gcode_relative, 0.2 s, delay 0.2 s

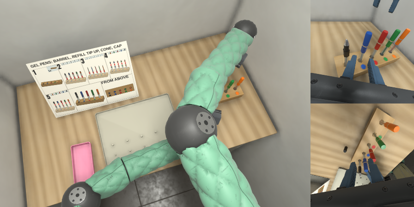R 868 -528 193, -13 20 -97, -85 -53 0, 30. L 792 -440 99, 71 -54 -45, -61 -79 0, 29. Base. Camera 521 -60 1068, 34 -15 -93, -40 -92 0

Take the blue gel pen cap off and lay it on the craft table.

T1 G91 G1 X-3.7 Y5.3 Z-6.2
T2 G91 G1 X5.1 Y-4.9 Z-1.1
